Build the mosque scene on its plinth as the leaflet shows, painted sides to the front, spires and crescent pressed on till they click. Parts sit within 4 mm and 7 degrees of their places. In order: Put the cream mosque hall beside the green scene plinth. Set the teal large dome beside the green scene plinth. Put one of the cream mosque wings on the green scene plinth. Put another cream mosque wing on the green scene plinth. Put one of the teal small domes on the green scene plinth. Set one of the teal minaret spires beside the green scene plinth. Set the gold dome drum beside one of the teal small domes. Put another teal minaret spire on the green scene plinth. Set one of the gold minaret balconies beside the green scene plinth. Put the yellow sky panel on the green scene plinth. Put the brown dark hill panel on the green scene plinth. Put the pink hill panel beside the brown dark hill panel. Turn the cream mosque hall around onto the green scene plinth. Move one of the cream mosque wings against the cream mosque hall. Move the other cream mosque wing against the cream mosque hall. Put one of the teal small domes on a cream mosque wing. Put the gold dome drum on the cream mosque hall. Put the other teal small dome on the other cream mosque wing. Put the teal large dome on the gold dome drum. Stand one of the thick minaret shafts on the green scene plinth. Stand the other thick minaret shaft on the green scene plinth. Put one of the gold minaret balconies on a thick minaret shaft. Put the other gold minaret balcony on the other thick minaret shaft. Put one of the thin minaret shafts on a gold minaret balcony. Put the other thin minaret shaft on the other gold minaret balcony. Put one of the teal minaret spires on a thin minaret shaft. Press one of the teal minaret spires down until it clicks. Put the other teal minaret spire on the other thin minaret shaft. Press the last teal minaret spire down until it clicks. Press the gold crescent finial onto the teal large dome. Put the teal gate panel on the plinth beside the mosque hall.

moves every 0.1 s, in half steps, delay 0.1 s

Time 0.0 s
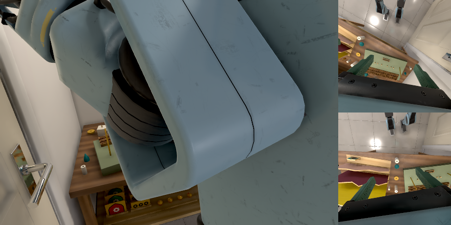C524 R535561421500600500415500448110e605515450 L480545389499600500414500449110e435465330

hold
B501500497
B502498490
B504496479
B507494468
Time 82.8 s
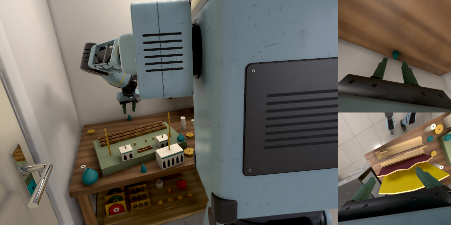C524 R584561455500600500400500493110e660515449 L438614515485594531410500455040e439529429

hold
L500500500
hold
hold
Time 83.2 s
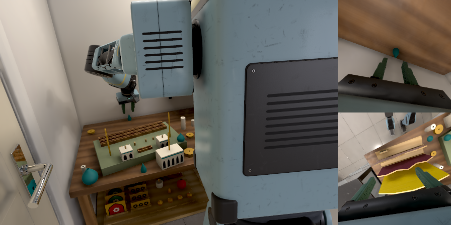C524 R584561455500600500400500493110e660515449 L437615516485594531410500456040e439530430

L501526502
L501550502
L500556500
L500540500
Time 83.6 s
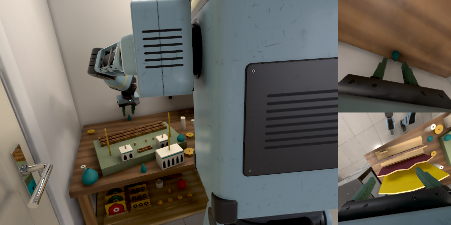C524 R584561455500600500400500493110e660515449 L438622516485594530410500456040e443535431

L500524500
L500512500
hold
hold
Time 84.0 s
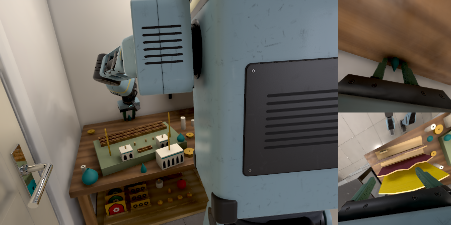C524 R584561455500600500400500493110e660515449 L437627516485594531410500456040e445538431

L500500500501500502460
hold
L500500500500500500500
hold
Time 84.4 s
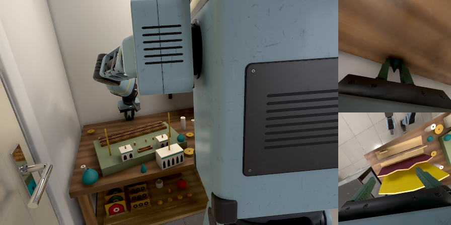C524 R584561455500600500400500493110e660515449 L438627516485594531410500456022e445537431

hold
hold
L500470496
L500438491
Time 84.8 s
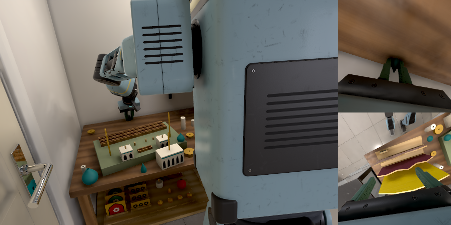C524 R584561456500600500400500493110e660515449 L438625516485594531410500456021e443536431

L501412484e454432477
L504406473e451428472
L503398471
L502398470
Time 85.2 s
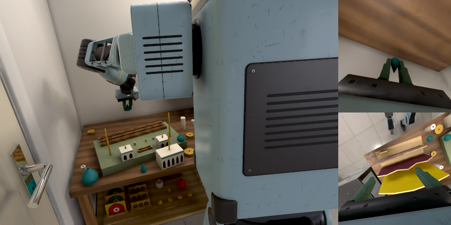C524 R584561455500600500400500493110e660515449 L438604511484594531410500456021e433521424

L503396471
L503402471
L502414474
L501432481499500498500
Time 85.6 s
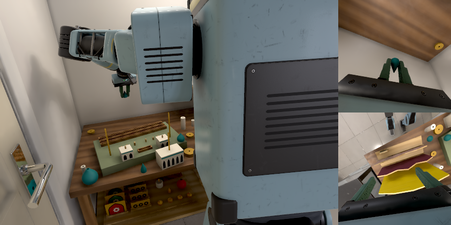C524 R584561455500600500400500493110e660515449 L438583505484594531410500456021e425511416

L502462490
L501488497
hold
hold
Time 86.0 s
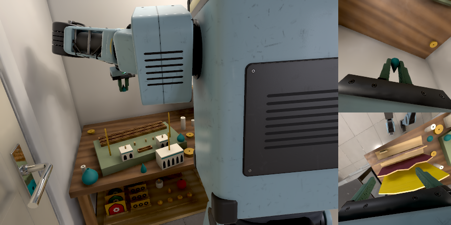C524 R584561456500600500400500493110e660515449 L438578504485594531410500456021e424510414

hold
B499496500
B498490500
B498483500
B497476500
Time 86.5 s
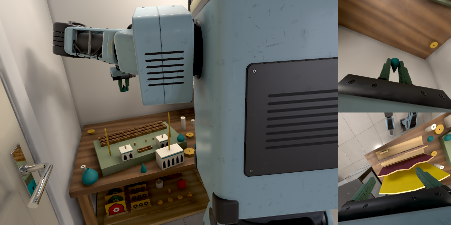C524 R586561455500600500400500493110e663515448 L440579504485594531410500456021e428510414

B496471500
B495468499
B495467499
B495467500
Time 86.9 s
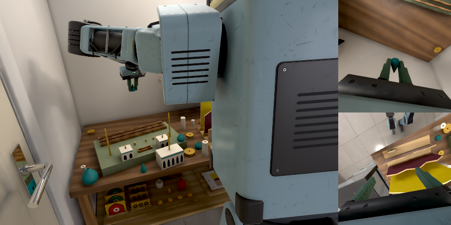C524 R599561454500600500400500493110e677515447 L454578503485594531410500456021e442510413

B495469500
B496472500
B497477500
B498484500
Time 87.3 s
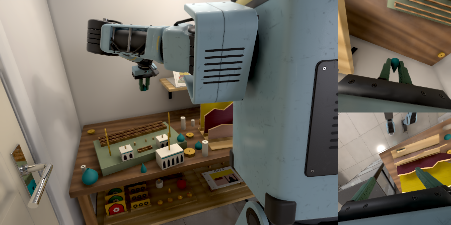C524 R613561453500600500400500493110e690515446 L468578502485594531410500456021e454510412

B499491500
hold
hold
hold
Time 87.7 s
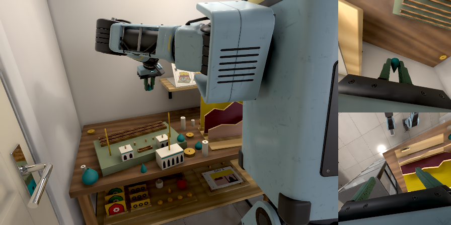C524 R616561453500600500400500493110e692515446 L471578502485594531410500456021e457510412

hold
hold
hold
hold
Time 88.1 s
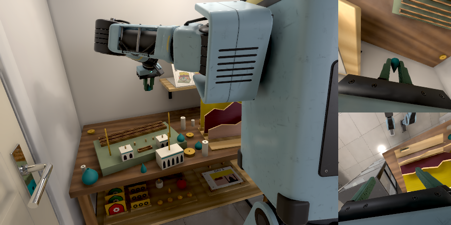C524 R616561453500600500400500493110e692515446 L471578502485594531410500456021e456510412

hold
L490498472
L479496439
L468494413
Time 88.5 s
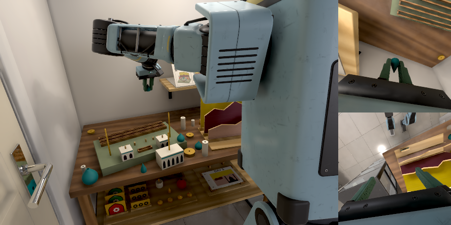C524 R616561453500600500400500493110e692515446 L468578496485594531410500456021e453510406

L464494401
L463496395
L464496397
L462494398
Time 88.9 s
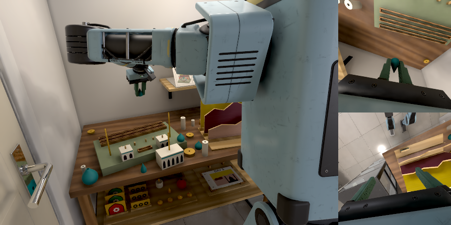C524 R616561453500600500400500493110e692515446 L460577474485594532410500456021e444513383

L461494396
L461494396
L463494395
L463494395e511538383
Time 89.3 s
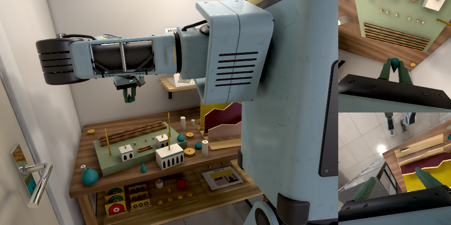C524 R616561453500600500400500493110e692515446 L452575451485594532410500456021e442519358

L461496396e522542382
L462498398e531538387
L462498398e539532394
L462512398e546528399
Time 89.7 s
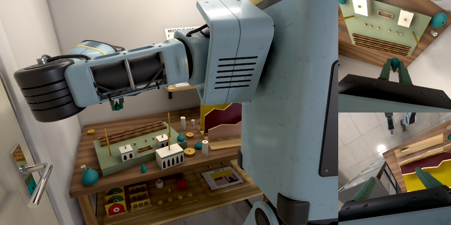C524 R616561453500600500400500493110e692515446 L444574431485594532410500456021e446525339

L464524401e552524405
L468548413e550516419
L474570430e544514438
L481592451e526500464
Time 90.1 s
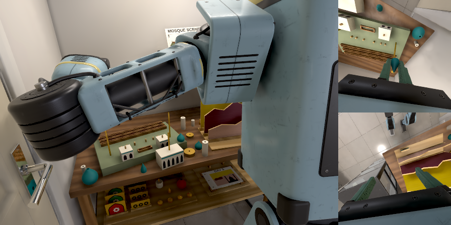C524 R616561453500600500400500493110e692515446 L437585409485594531410500456021e459531316

L489600470e502472490
L494602485e479452516
L497598495e466452538
L499580498e468466542
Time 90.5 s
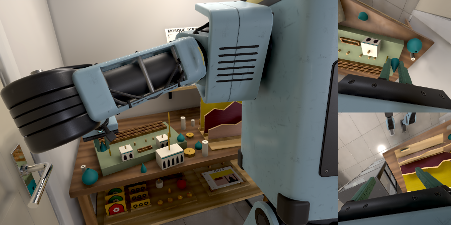C524 R616561453500600500400500493110e692515446 L435604405485594531410500456021e458526316

L499558498e476480535
L501530497e488492520
L502510499
hold
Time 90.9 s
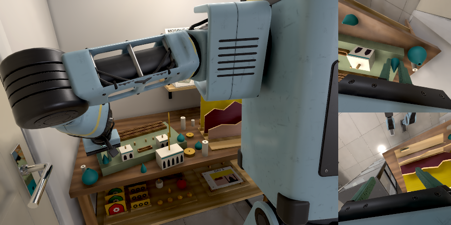C524 R616561453500600500400500493110e692515446 L435615405485594531410500456021e453521323

hold
hold
hold
L495508503
L493516504501500502500e490494519
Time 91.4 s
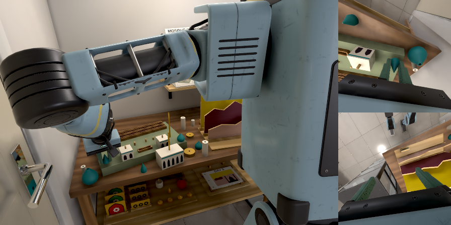C524 R616561453500600500400500493110e692515446 L435615405485594531410500456021e453521324

L495514503e490490519
L498510501e492492515
Le496496509
hold
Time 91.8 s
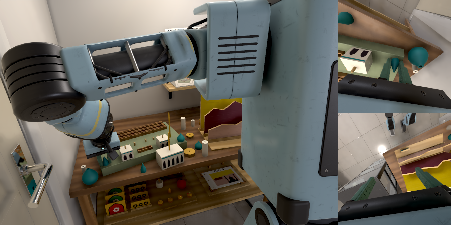C524 R616561453500600500400500493110e692515446 L434617406484594531410499457021e451519327

hold
hold
L500500500500500500512
hold
hold
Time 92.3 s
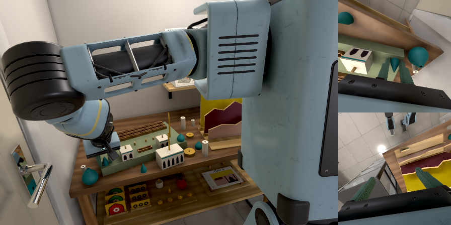C524 R616561453500600500400500493110e692515446 L434617406484594531410499456033e451519327

hold
L500484500e501486497
L500454500e504468491
L500424500e514462475
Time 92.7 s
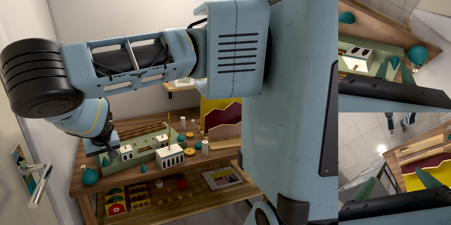C524 R616561453500600500400500493110e692515446 L434613406484594531410500456033e451516326

L500402500e522468464
L500394500e524472460
L498392501e524476465
L500402500500500500521e520482474
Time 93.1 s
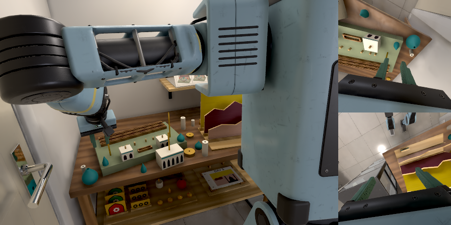C524 R616561453500600500400500493110e692515446 L434594406484594532410500456033e455511320

L501418502e517486480
L500442500e510492488
L500476500e504498495
hold
